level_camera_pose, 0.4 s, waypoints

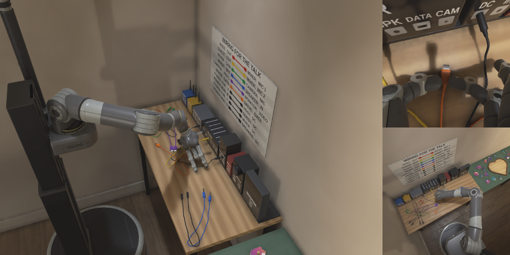R 36 1369 1399, 42 90 -7, 4 -10 -99, 10, tips 0 -20 158, 30 95 175, 0 14 160, -30 109 170. Base. Camera 1382, -1 64 77, 100 1 0
R509842600542590493504490401010t500500500i500500500m500500500r500500500 B500500500

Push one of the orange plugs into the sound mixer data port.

R509843600542590494503492400017t500497500i500501500m500503500r500498501
